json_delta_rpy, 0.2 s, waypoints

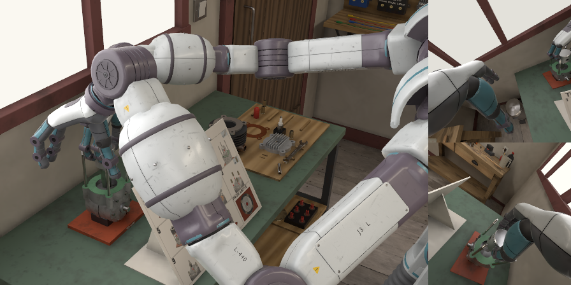R 833 72 237, 1 -1 -100, 19 98 -1, 49, tips 21 23 153, 30 91 154, 6 93 154. L 691 419 439, 0 0 -100, -100 0 0, 119, tips 21 14 152, 30 -130 154, 6 -130 154. Base. Camera 178 1207 1038, 25 -82 -51, -95 -31 3

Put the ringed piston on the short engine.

{"right": {"position": {"x": 0.3, "y": 0.1, "z": -8.8}, "rotation": {"roll": 0.5, "pitch": 0.2, "yaw": 0.0}, "grip": 0.29, "thumb": {"thumb_x": 2.2, "thumb_y": 24.0, "thumb_z": -5.0}, "index": {"index_x": -0.9, "index_y": -15.4, "index_z": -3.1}, "middle": {"middle_x": 0.4, "middle_y": -8.4, "middle_z": -2.1}}, "left": {"position": {"x": 0.7, "y": -0.6, "z": 0.2}, "rotation": {"roll": 0.0, "pitch": 0.2, "yaw": 0.0}}, "base": {"forward": 0.3, "left": 0.0, "turn_left": 0.0}}
